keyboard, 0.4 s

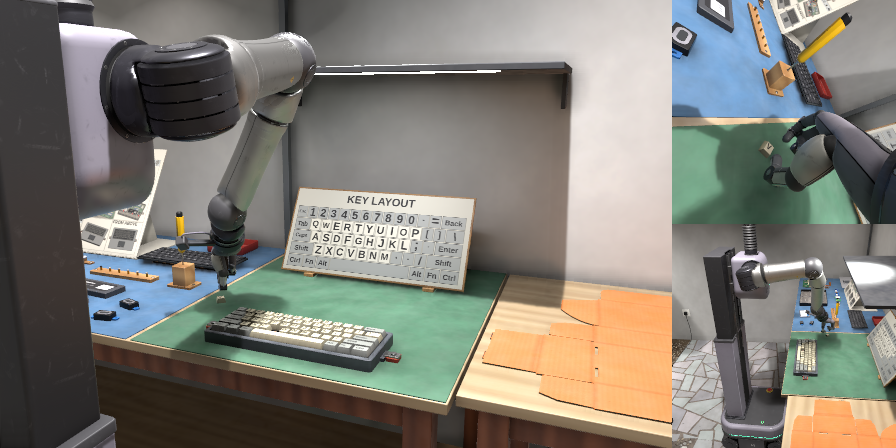R -232 390 1131, 1 100 0, -25 0 97, 12, tips 14 22 91, 14 57 92, 6 36 62, -9 34 55. Base. Camera 421, 0 22 97, 100 1 0

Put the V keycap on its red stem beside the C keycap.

> a1 f4 w2 q1
